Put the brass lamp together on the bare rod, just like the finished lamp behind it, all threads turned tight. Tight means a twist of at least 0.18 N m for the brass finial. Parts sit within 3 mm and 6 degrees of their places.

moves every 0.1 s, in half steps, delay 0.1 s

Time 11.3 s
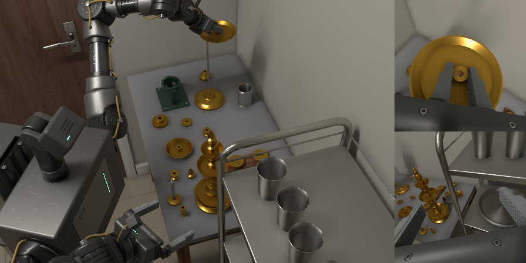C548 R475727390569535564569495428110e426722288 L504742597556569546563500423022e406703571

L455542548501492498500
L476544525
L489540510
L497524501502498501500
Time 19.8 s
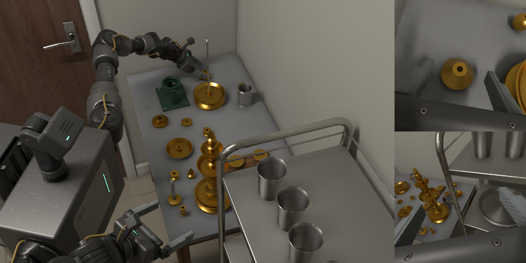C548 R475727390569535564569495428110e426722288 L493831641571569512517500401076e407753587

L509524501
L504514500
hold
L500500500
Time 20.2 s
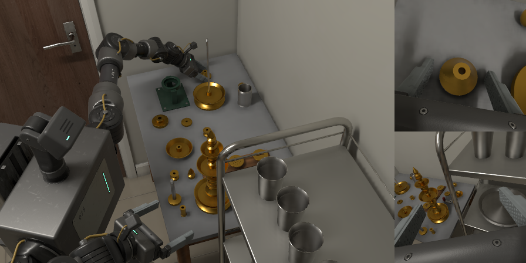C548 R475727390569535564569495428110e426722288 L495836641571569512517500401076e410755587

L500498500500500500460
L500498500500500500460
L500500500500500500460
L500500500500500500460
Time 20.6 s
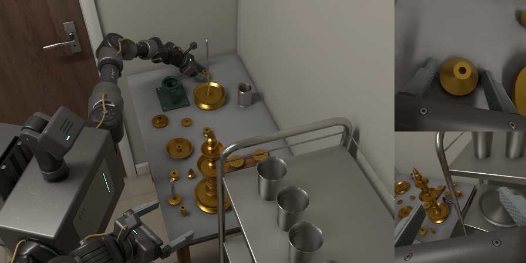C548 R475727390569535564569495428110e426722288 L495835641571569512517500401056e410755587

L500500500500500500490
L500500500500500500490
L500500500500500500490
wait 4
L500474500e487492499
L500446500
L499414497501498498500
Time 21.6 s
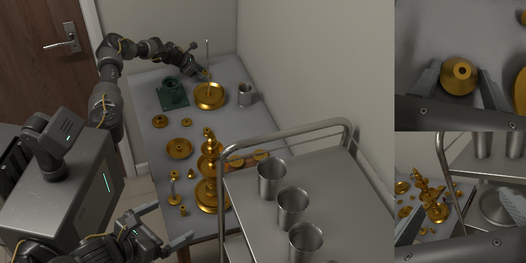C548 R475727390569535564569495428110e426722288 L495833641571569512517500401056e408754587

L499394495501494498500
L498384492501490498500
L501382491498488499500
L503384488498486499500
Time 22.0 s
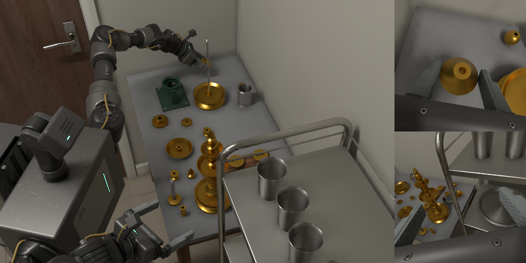C548 R475727390569535564569495428110e426722288 L494810640570569517523500403056e402741585

L504384486501484498500e474446485
L504384481501484498500
L503384479501484498500
L505388475500484500500
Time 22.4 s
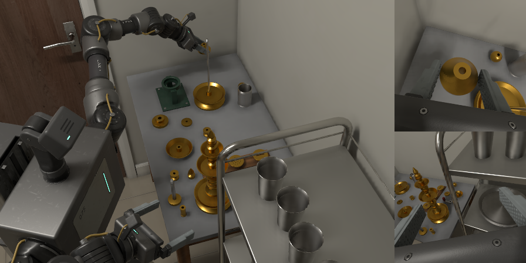C548 R475727390569535564569495428110e426722288 L495790637568569524533500405056e397729582

L507388472500484500500
L508390467500484500500
L507392465501484498500
L508392458501482498500
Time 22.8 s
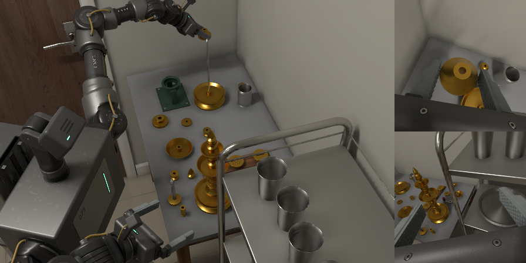C548 R475727390569535564569495428110e426722288 L496766630564569532545500410056e397717577

L510396452499482497500
L510406441500482500500
L508422428500482500500
L506452415500482500500e502460473
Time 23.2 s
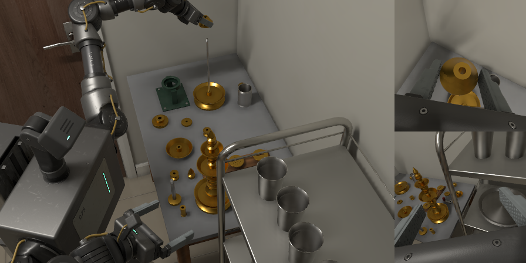C548 R475727390569535563569495428110e426722288 L498750621560569539554500416056e398704570

L503486413501482498500e501490494
L501516431501488498500e503508506
L501534454498492499500
L500540477
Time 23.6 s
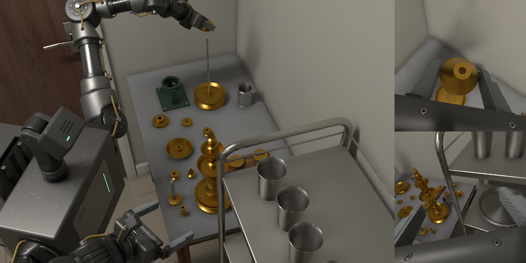C548 R475727390569535564569495428110e426722288 L498748606556569546563501422056e398703570

L500536488
L499520495
L498506499
L498498499
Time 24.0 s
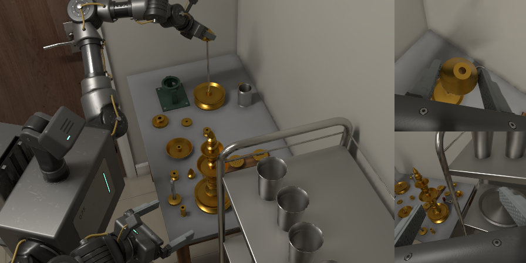C548 R475727390569535564569495428110e426722288 L498754604556569546564500423056e398705571

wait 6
L499496497
L498496496
L497500498
L497504498
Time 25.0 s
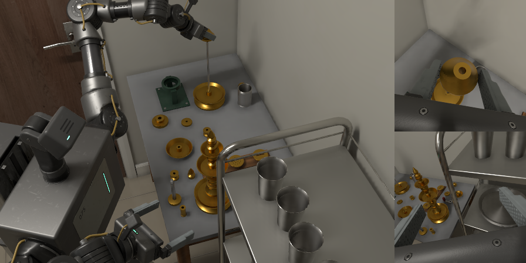C548 R475727390569535564569495428110e426722288 L498754604556569546564500423056e398705571

L498506499
L499508497
L499508497
L498508499
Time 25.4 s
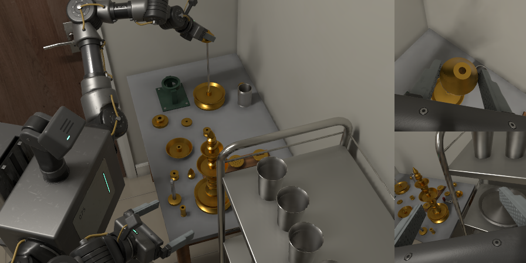C548 R475727390569535564569495428110e426722288 L498756604556569546564500423056e398706572

L498506499
hold
hold
hold
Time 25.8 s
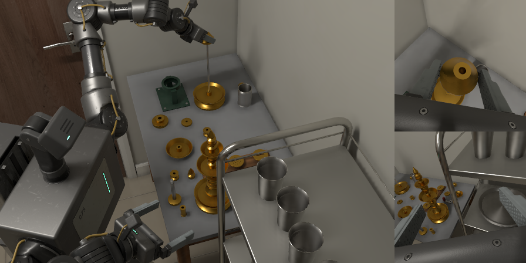C548 R475727390569535564569495428110e426722288 L498757604556569546564500423056e398706572

L498528499
L498562499
L500594500
L500608500500500500500
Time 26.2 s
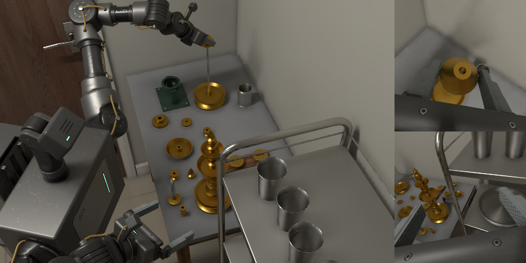C548 R475727390569535564569495428110e426722288 L498765604556569546564500423056e399712575

L498614499
L499614497
L498616496
L498614499
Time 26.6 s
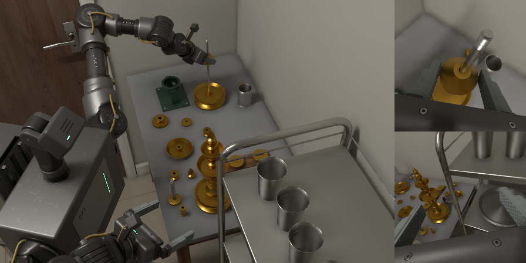C548 R475727390569535564569495428110e426722288 L498788604556569546564500423056e401723581

L498610499
L498604499
L497592498
L497576498
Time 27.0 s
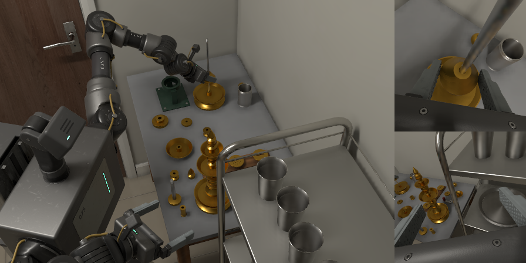C548 R475727390569535564569495428110e426722288 L498811604556569546564500423056e405732584

L497556498
L498540499500500500519
L498520499
L499506497
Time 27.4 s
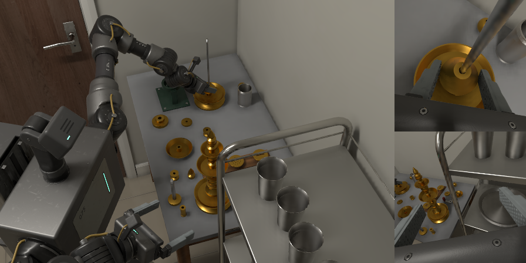C548 R475727390569535564569495428110e426722288 L498822604556569546564500423069e409736585

L499502497
hold
hold
hold
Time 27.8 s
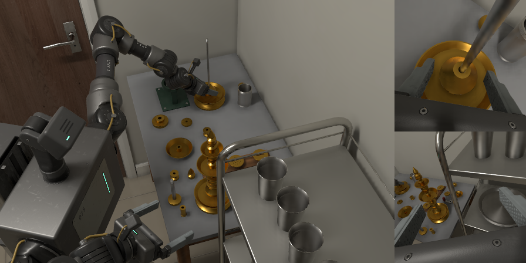C548 R475727390569535564569495428110e426722288 L498822604556569546564500423075e409736585

hold
L482474483
L470452461500504500500e456472488
L478440438500514500500e457472486
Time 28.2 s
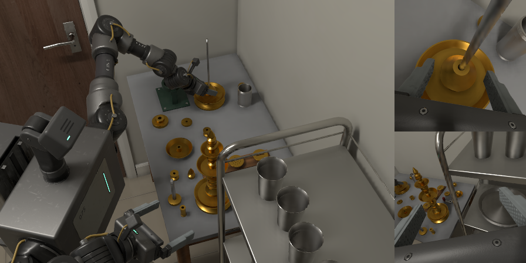C548 R475727390569535564569495428110e426722288 L494817599557569545562500422075e405733584

L504448423500524500500e473480491
L532462414500532500500e497492498
L553476415500538500492
L563486417500542500500
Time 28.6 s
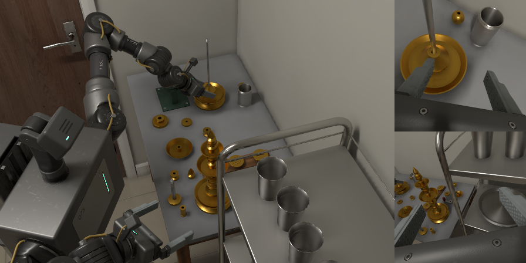C548 R475727390569535564569495428110e426722288 L499810584564569534547500411075e403731583

L565490418500542500500
L566492416500542500500
L569494415500540500500
L571498412498540499500
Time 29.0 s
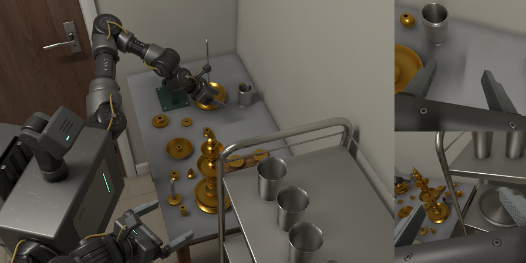C548 R475727390569535564569495428110e426722288 L512808567571569514519500402067e412735585

L569502406499540497500
L563508398499540497500
L555514391500540500500
L549518390500540500500
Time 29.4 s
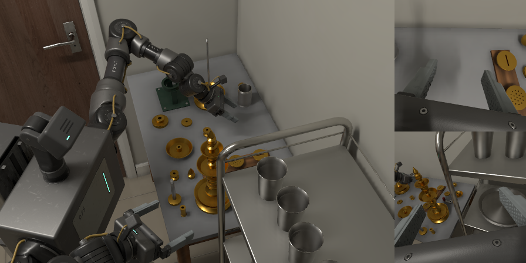C548 R475727390569535564569495428110e426722288 L525810547573568494492500400067e425742586

L544524387500540500500
L538528385498538499500
L534530383498538499500
L533532385498538499500
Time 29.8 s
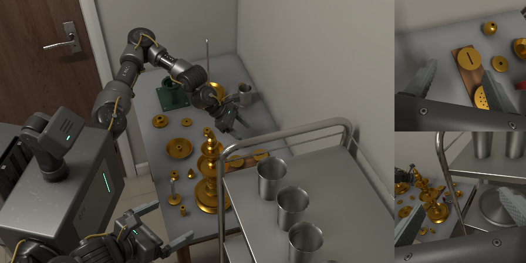C548 R475727390569535564569495428110e426722288 L533816521568568472462500407067e441752584

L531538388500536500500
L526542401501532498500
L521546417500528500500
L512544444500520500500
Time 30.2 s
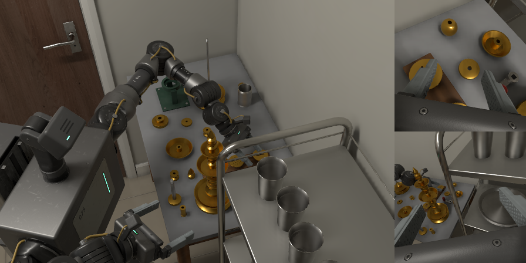C548 R475727390569535564569495428110e426722288 L538823504561568460445500416067e455763579

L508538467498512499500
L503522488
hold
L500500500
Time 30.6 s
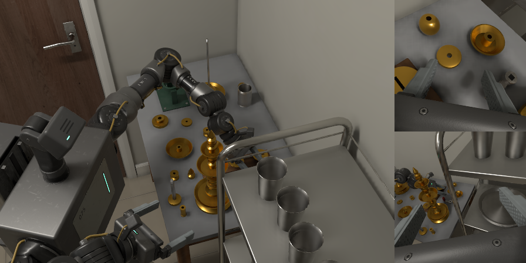C548 R475727390569535564569495428110e426722288 L539828500559568456441500419067e458767577

hold
hold
hold
L521490501
L543486502
